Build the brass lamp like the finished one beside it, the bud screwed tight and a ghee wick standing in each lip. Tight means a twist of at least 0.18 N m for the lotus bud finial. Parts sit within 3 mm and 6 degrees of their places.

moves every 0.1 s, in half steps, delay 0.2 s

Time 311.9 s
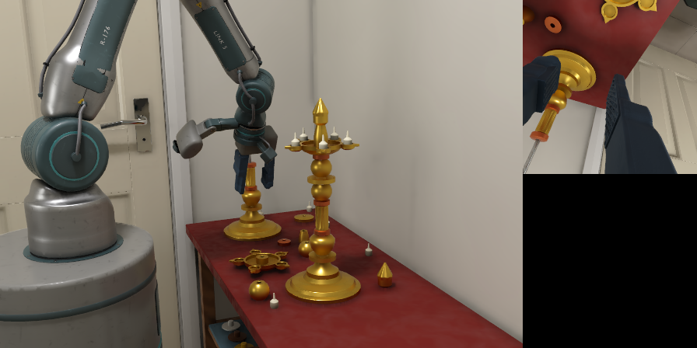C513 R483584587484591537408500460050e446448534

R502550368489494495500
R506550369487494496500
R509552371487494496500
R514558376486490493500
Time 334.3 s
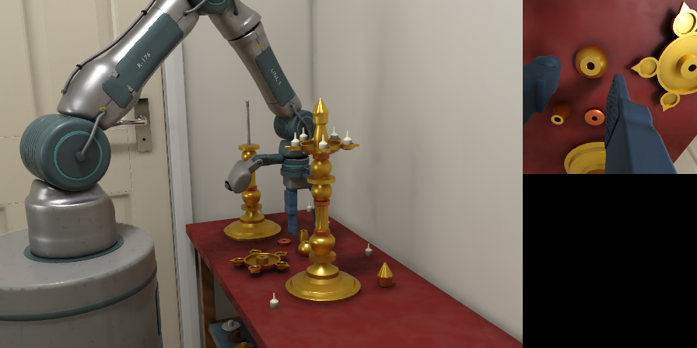C513 R514612596499600501405499470050e469473559

hold
R498498499
hold
hold
hold
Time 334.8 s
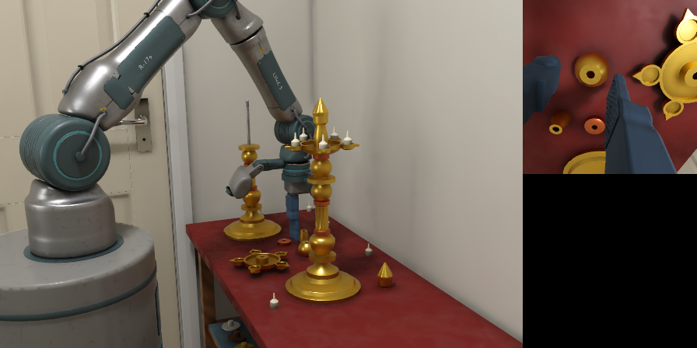C513 R515613596500600500405500470050e470473559

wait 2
R497520501
R497542501
R497552501
R500542500500500500483
R501522498
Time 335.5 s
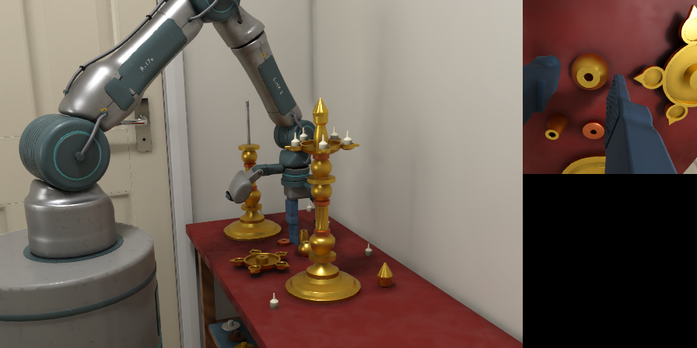C513 R514618596500600500405500470050e473478562

R501506498
hold
hold
hold
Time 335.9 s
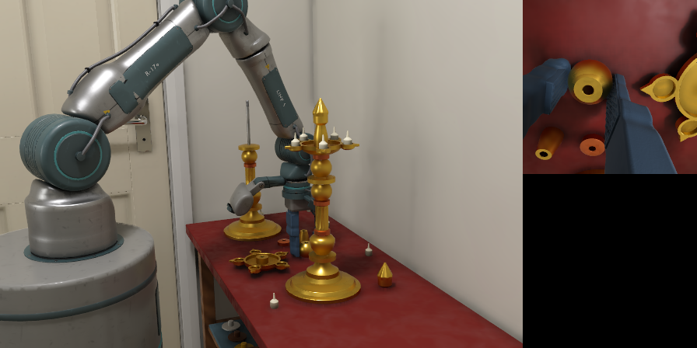C513 R515623597499600500405500470041e474480563

R499498497501500498490
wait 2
R498480499
R496458503
R491426518500500500500
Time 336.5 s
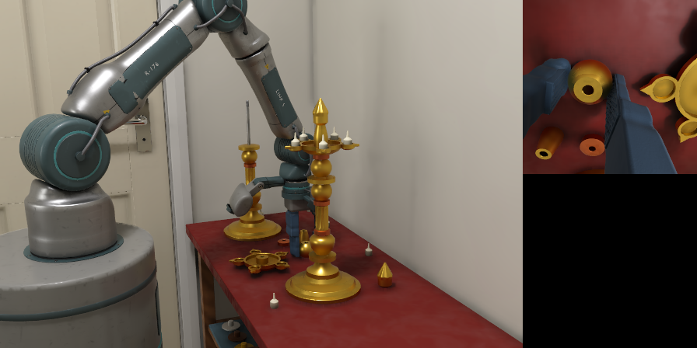C513 R515623596500600500405500470041e473479563

R482404532
R475388546
R472384549500502500500
R475384548
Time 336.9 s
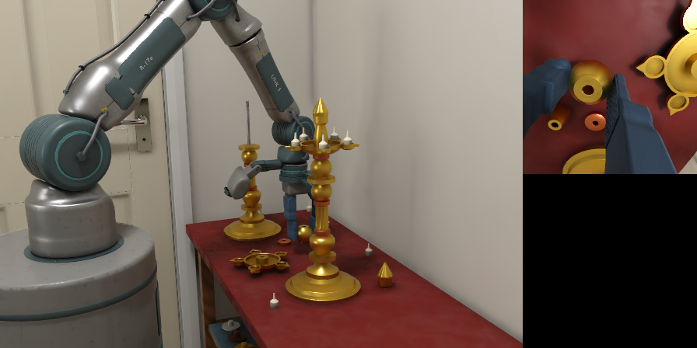C513 R512608601500600500405500470041e465470560

R476382544
R478380540
R480378537
R479378534500502500500
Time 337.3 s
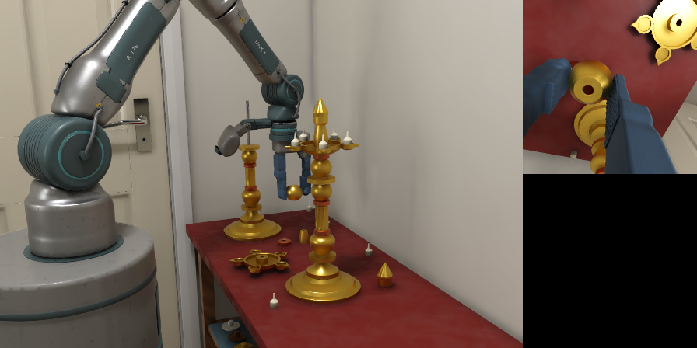C513 R507585611500600500404500471041e454461557

R479378534
R474380536
R470382539
R464386547500502500500
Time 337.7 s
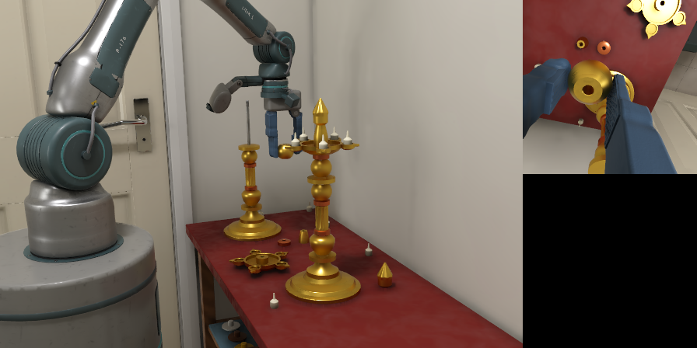C513 R503561618500600500404500472041e446455553

R456396554
R446412565
R439430570503502499500
R440454569
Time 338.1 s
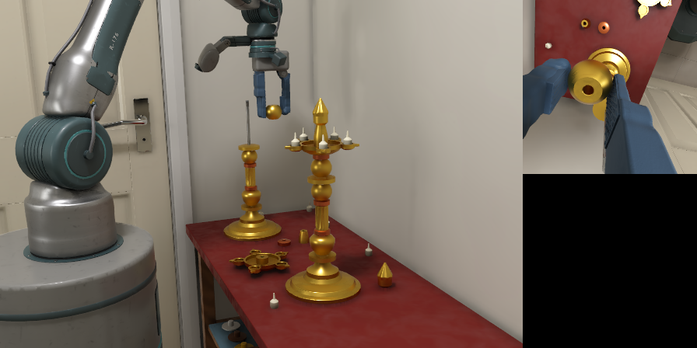C513 R495539628500600499404500473041e440454555

R446476561
R459496542
R473504529
R486502511
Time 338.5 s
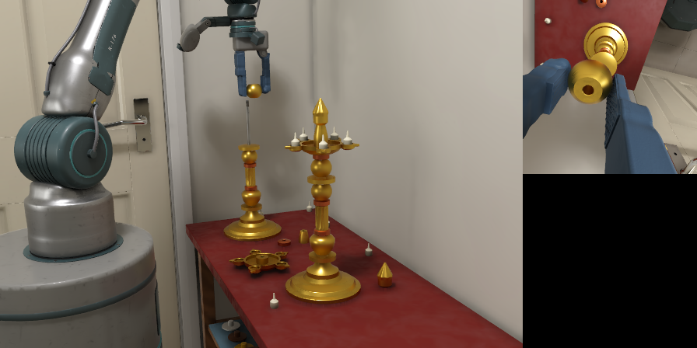C513 R483532642500600500403500474041e437456561

R495498502500500500500
hold
hold
hold
R499500497
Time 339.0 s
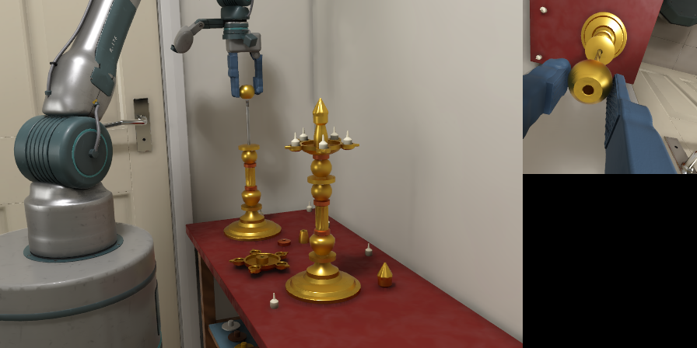C513 R481533645500600500404500474041e437456562

R499504497
R499508497
R499508497
R499508497
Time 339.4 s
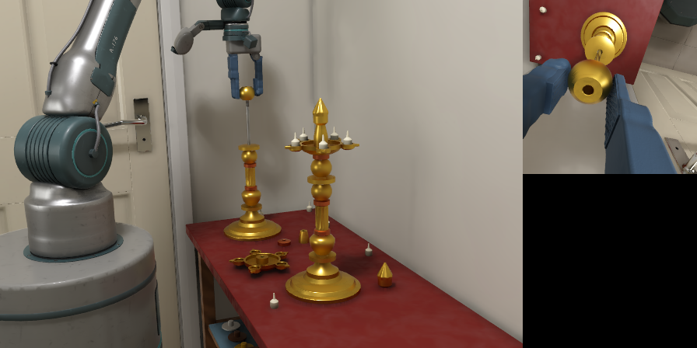C513 R481534645500600500404500474041e437457562

R499506497
R499502497
hold
hold
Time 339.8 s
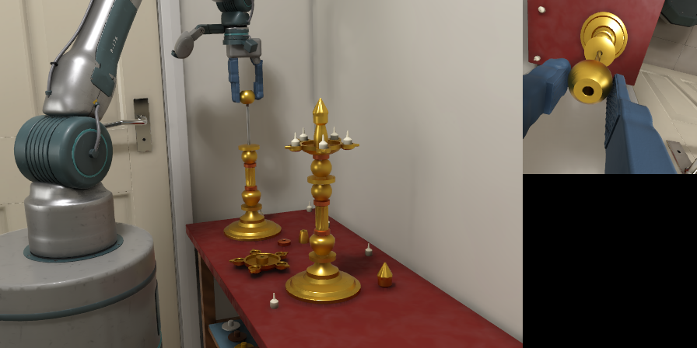C513 R481537645500600500404500474041e437457563

hold
hold
hold
R498494495
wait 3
R499516497
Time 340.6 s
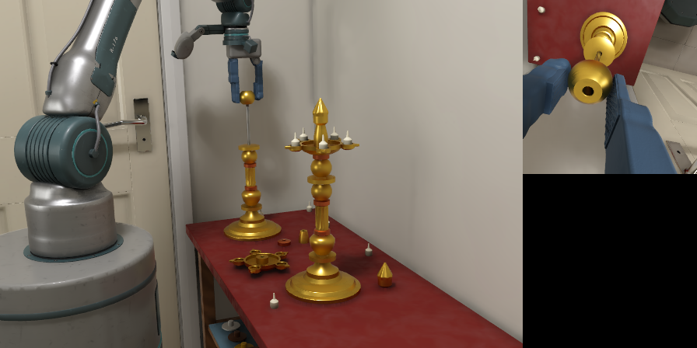C513 R481536645500600500404500474041e437457562

R499534497
R499544497508500502500
R498540499515500505500
R498528499522500506500
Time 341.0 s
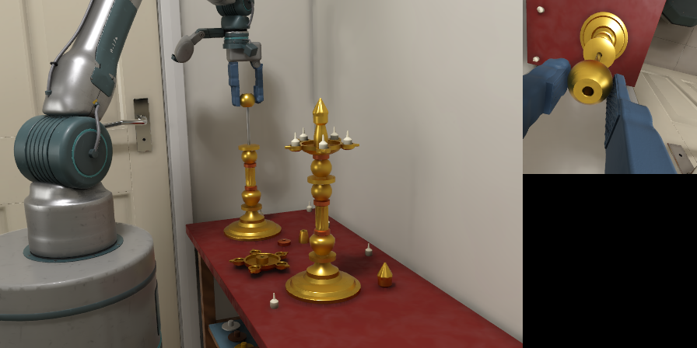C513 R481541645500600500404500474041e438457563

R498522499526500506500
R498518499529500505500
R498516499530500508500
R498516499530500508500
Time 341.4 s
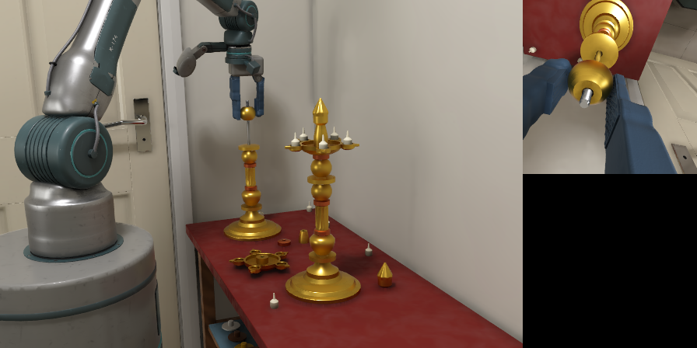C513 R481548645496599513404500473040e438455559

R498516499530502508500
R498516499528502507500
R498514499525500508500
R498516499523500507500
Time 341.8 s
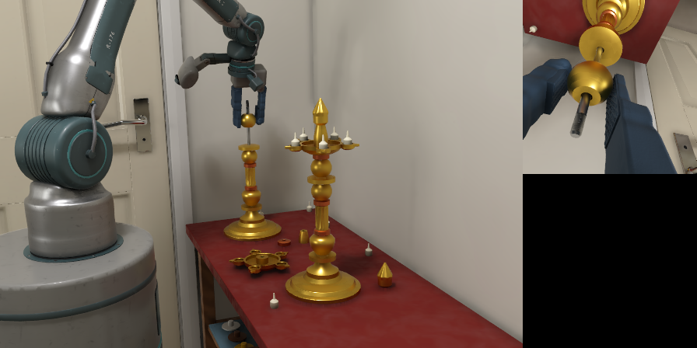C513 R481552646491593536403500474040e438452552

R498516499524500505500
R499518497518500504500
R499522497512500503500
R499526497502500501500
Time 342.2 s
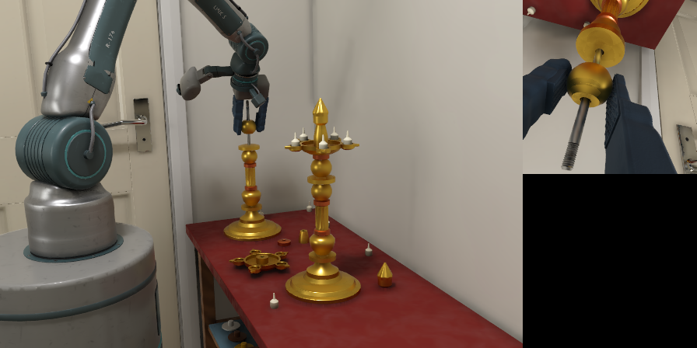C513 R481556646487586549404500473040e440452550

R497524496496500498510
R497512496
R495502496
R497498496
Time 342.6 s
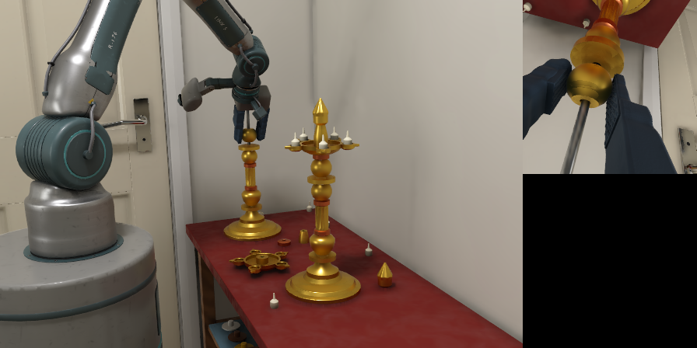C513 R481562646486585551404500473042e442453552

hold
hold
hold
R502482483
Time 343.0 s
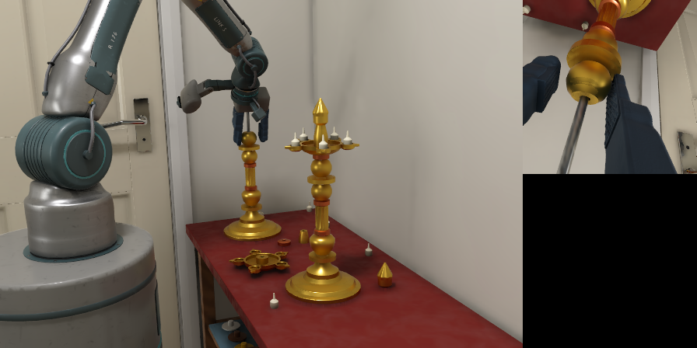C513 R480562646486585551404500473050e442453552

R502468468
R509452449
R514450440
R515474445496494500500
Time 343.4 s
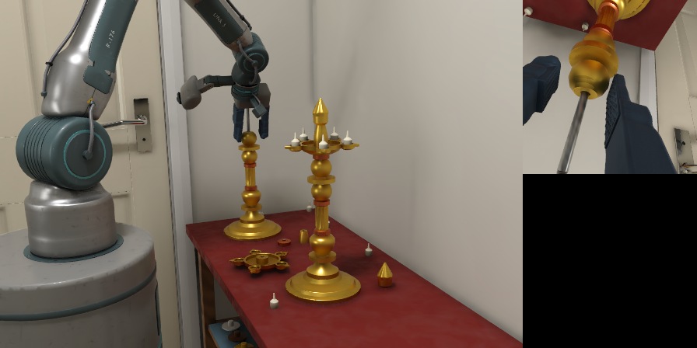C513 R481557641486585551404500473050e440450547

R516508459492486498489
R521558466482474496500
R527590462477466493500
R532612458474460490500
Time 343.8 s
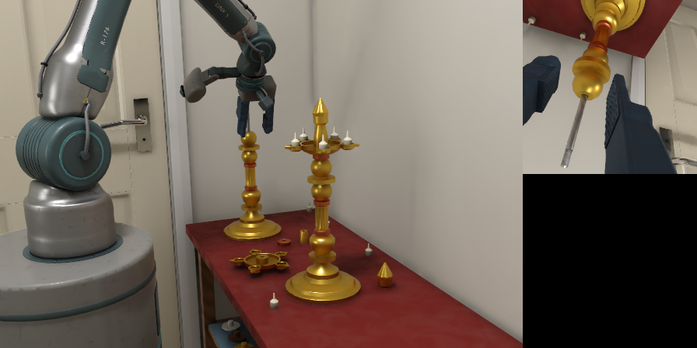C513 R485558632483588545406500465047e442450545

R535616455473458487500
R535618455472456484500
R537618456473456482500
R538620458474456481500
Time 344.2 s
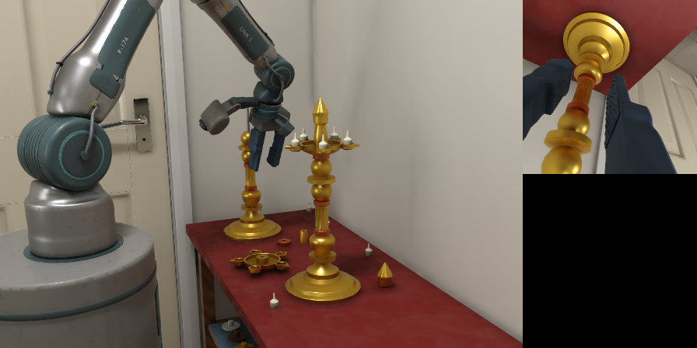C513 R492582624480595522421498439039e454461557

R539618461474458481500
R535612468475458483500
R530602475477462487500
R521576484483472489500
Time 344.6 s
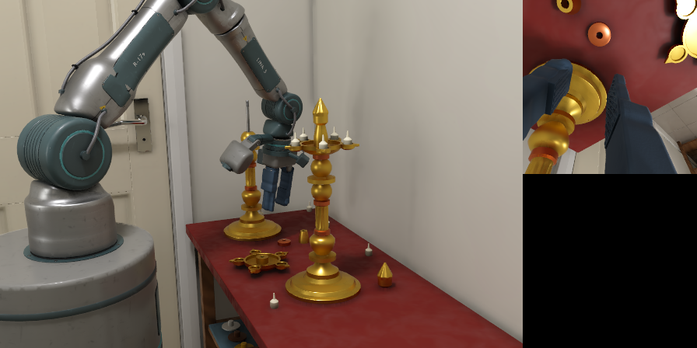C513 R500606616488599500442493419039e463474568

R512548488489482490500
R505518494
R500504496
R498498499501500498500
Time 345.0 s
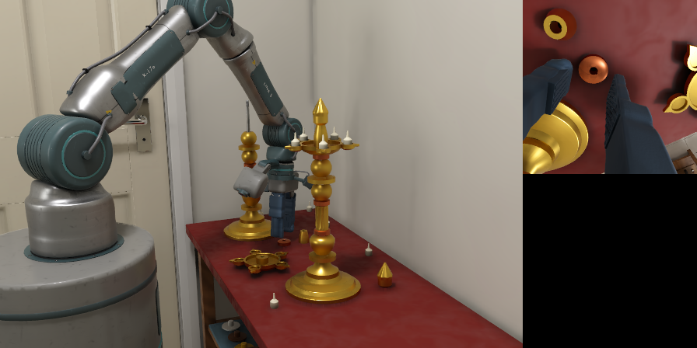C513 R504618614494599489454488412039e466483574

R498498499
hold
R501504498
R501516498
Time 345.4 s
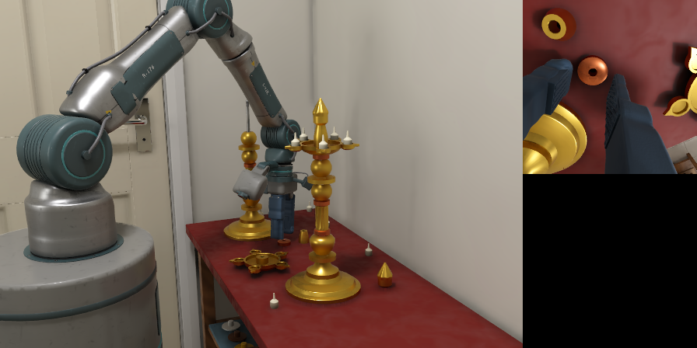C513 R503618614495599489454488412039e466483574

R501526498
R499526497
R499516497500500500484
R499506497
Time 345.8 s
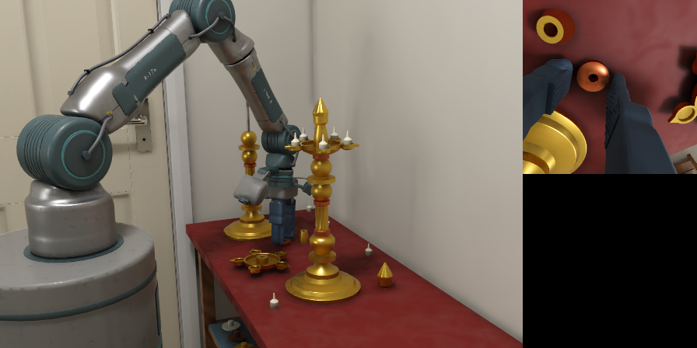C513 R504623614495599489454488412039e467486576

R499500497
hold
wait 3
R500480500500502500500
R500458500500504500500
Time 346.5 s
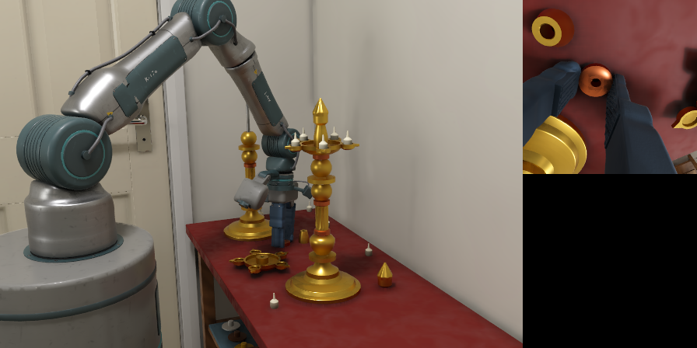C513 R504624614495599489454488412031e468486576

R495422506500514500500
R489398513500522500500
R481382524500530500500
R477380533499532502500
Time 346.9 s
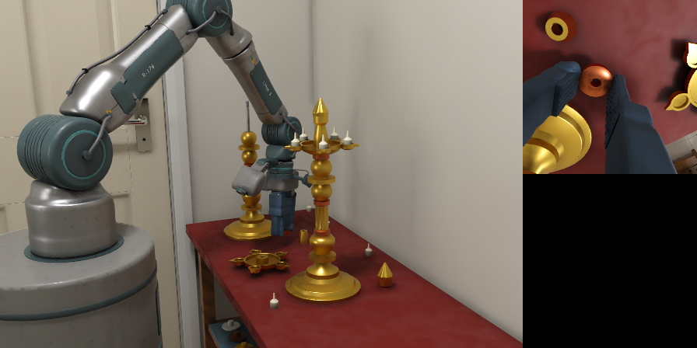C513 R503611616494599490447488416031e464479572

R475378537499534502500
R477378538499534502500
R478376532499532502500
R480376528499530502500
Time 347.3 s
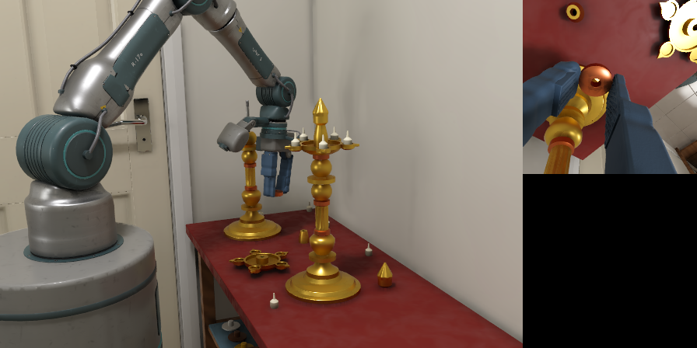C513 R498587623491599491429487431031e455469568

R484374523501530503500
R486374520502528501500
R485374517500528500500
R481374520501526498500
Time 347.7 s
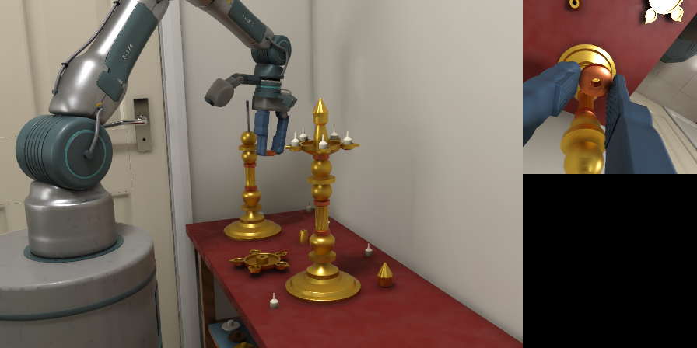C513 R495562628489599493416487448031e449462563

R474380532501526498500
R463394544501526498500
R454426553500522500500
R452458557502518501500
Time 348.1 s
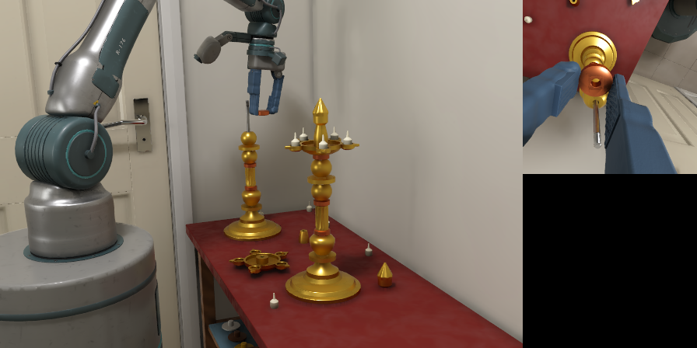C513 R491540633489599495408488463031e445459560

R464488547502512501500
R476502531
R487506514500502500500
hold
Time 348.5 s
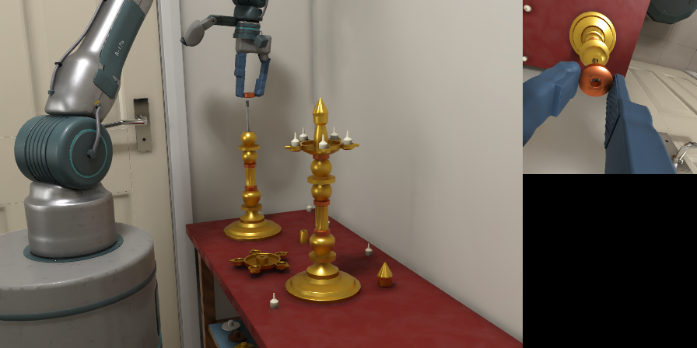C513 R482534644489599497404488474031e442460565

hold
hold
hold
hold
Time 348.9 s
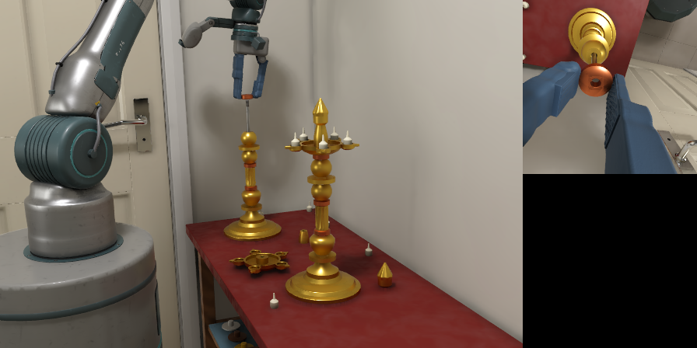C513 R482534645489599497404488474031e442461566

R499502497
R500506496
R500508496
R500508496
R499508497
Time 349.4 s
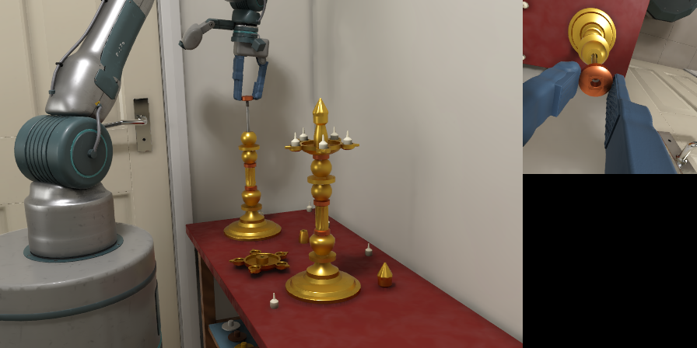C513 R482535645489599497404488474031e442461566

R499508497
R499504497
hold
hold
